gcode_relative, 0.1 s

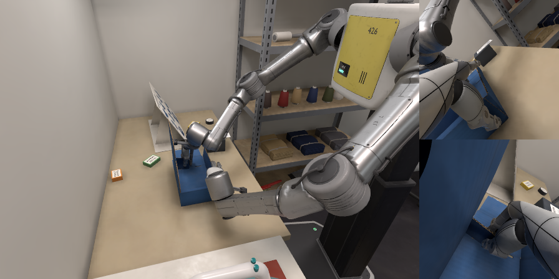R 703 -169 35, 15 12 -98, 15 -98 -9, 0, tips 18 45 133, 25 60 137, 7 58 134, -11 49 130. L 572 17 43, 7 -29 -96, 3 96 -29, 104, tips 12 -14 135, 29 -156 104, 4 -165 110, -12 -52 128. Base. Camera 643 725 700, -6 -86 -51, -100 7 0

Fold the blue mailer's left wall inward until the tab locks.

T2 G91 G1 X2.3 Y0.2 Z0.2 A0.1 B0.4 C1.7 S103.7
